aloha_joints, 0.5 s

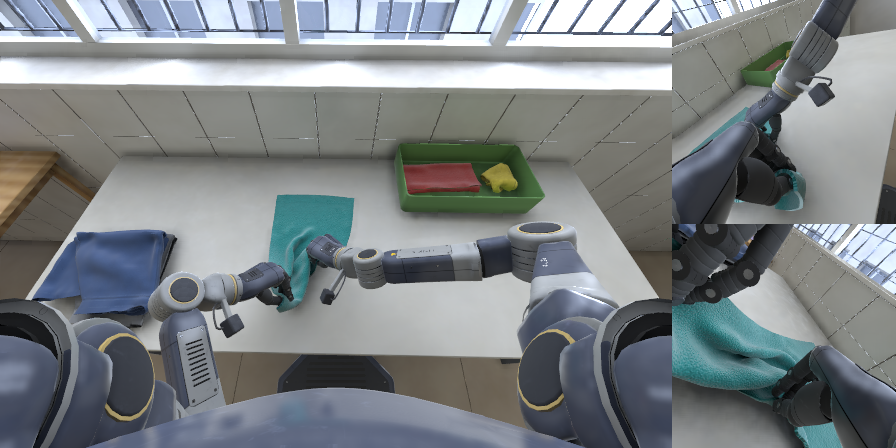R joints 31 55 -124 96 -5 -34 72, 394 56 817, 15 18 -97, 63 74 23, 0, tips 13 38 125, 22 53 126, 4 52 126, -12 47 121, -28 49 109. L joints 26 -25 -3 127 45 -93 -50, 266 116 898, -14 -32 -94, -78 62 -9, 0, tips 16 -37 125, 21 -50 125, 2 -48 126, -13 -47 122, -27 -49 109. Torso joints 641. Base. Head 0 58. Camera 101 0 1488, 53 0 -85, 0 -100 0
[0.448, -0.441, -0.051, 2.209, 0.778, -1.629, -0.865, 0.00, 0.016, -0.037, 0.125, 0.021, -0.050, 0.125, 0.002, -0.048, 0.126, -0.013, -0.047, 0.122, -0.027, -0.049, 0.109, 0.545, 0.960, -2.158, 1.670, -0.090, -0.591, 1.254, 0.00, 0.013, 0.038, 0.125, 0.022, 0.053, 0.126, 0.004, 0.052, 0.126, -0.012, 0.047, 0.121, -0.028, 0.049, 0.109, 0.641, 0.000, 0.000, 0.000, 0.000, 1.011]

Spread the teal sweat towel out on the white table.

[0.448, -0.441, -0.051, 2.210, 0.778, -1.630, -0.863, 0.00, 0.019, -0.071, 0.108, 0.019, -0.030, 0.116, 0.005, -0.037, 0.120, -0.013, -0.047, 0.122, -0.027, -0.049, 0.109, 0.549, 1.035, -2.173, 1.797, 0.016, -0.738, 1.268, 0.00, 0.019, 0.075, 0.107, 0.019, 0.031, 0.116, 0.005, 0.042, 0.120, -0.012, 0.046, 0.119, -0.028, 0.049, 0.109, 0.640, 0.000, 0.000, 0.000, 0.001, 1.011]
